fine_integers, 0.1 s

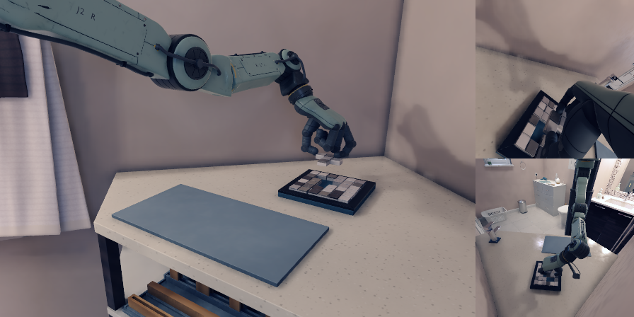R 835 35 82, -1 -1 -100, 33 -94 0, 26, tips 22 25 129, 22 87 131, 8 54 76, -13 51 68. Base. Camera 134 -538 362, 56 77 -31, 81 -59 -1
83546,3519,8171,30914,5213,-254,2607,2222,2517,12944,2248,8676,13054,807,5392,7632,-1344,5076,6776,0,0,0

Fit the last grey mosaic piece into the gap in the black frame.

83558,3523,6356,30914,5215,-226,1084,2270,3719,12602,2415,7502,12653,837,5362,7698,-1342,5080,6768,0,0,-5
